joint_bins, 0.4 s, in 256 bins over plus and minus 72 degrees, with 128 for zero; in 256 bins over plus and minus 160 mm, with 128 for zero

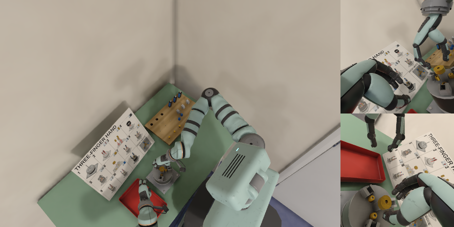R joints 83 51 -87 131 61 -74 97, 387 -39 955, 1 0 -100, 82 57 1, 33, tips 13 17 104, 20 62 105, 5 62 105. L joints 63 73 -84 140 5 -46 115, 390 86 978, 23 -46 -86, -79 42 -44, 24, tips 13 -21 104, 18 -58 105, 4 -58 105. Torso joints 282. Base. Camera 130 259 2086, 30 -44 -85, -84 -54 -1

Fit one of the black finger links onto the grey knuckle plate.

125 149 130 127 131 141 114 61 128 136 126 128 122 127 127 124 127 128 128 128 128 128 128 128 76 128 128 128 128 128 128 128 128 128 128 128 128 128
